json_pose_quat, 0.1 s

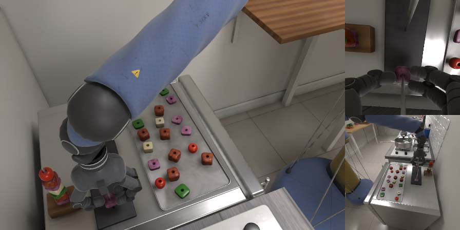R 1030 29 911, 0 0 -100, -100 -6 0, 23, tips 0 -24 159, 15 22 160, -15 22 160. Camera 971 361 1548, -20 -64 -74, -95 31 -1
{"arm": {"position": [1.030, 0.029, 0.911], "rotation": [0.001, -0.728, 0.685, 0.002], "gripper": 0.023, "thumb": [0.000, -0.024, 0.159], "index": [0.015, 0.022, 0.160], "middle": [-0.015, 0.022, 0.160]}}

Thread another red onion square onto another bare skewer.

{"arm": {"position": [1.030, 0.030, 0.909], "rotation": [0.002, -0.728, 0.686, 0.001], "gripper": 0.008, "thumb": [0.000, -0.021, 0.157], "index": [0.015, 0.019, 0.159], "middle": [-0.015, 0.018, 0.158]}}
